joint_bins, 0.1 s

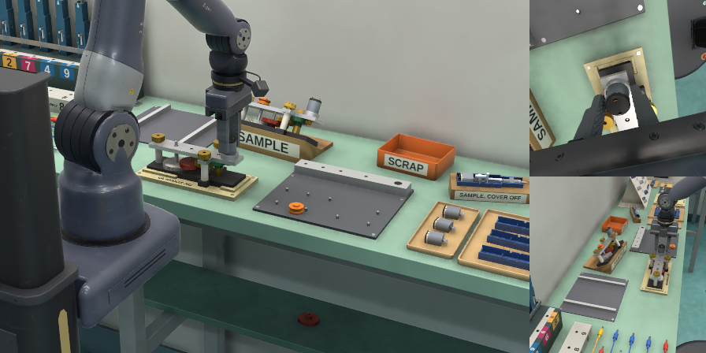R joints 13 22 111 0 48 77, 385 -77 92, 0 0 -100, -100 -1 0, 36. Torso joints 561. Base. Camera -1055 -851 782, 82 39 -42, 44 -90 1

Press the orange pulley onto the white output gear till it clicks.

128 125 127 128 132 128 98 128 128 128 128
